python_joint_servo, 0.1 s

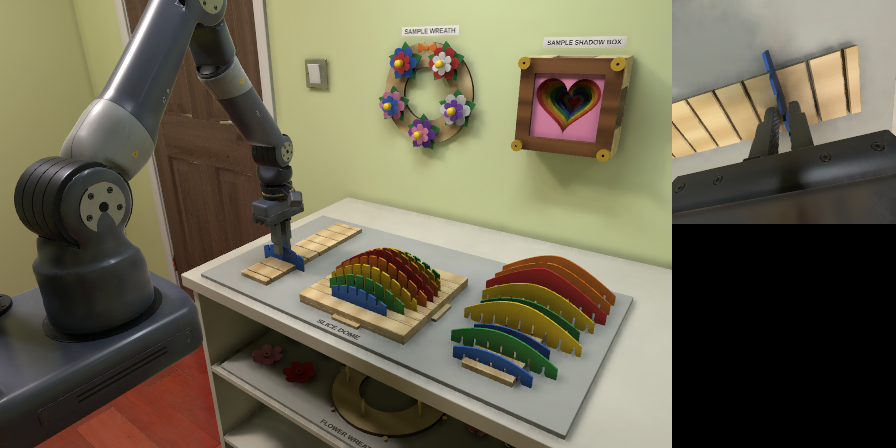R joints -10 50 93 0 36 100, 491 74 53, 0 0 -100, -100 0 0, 14. Torso joints 575. Base. Camera -189 -678 518, 70 61 -38, 64 -77 -5
arm.servo_j([-0.168, 0.879, 1.630, 0.002, 0.631, 1.738])
arm.gripper.move(0.014)
torso.move(0.575)
base.move(0.000, 0.000, 0.000)

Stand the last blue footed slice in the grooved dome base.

arm.servo_j([-0.168, 0.878, 1.629, 0.001, 0.633, 1.739])
arm.gripper.move(0.001)
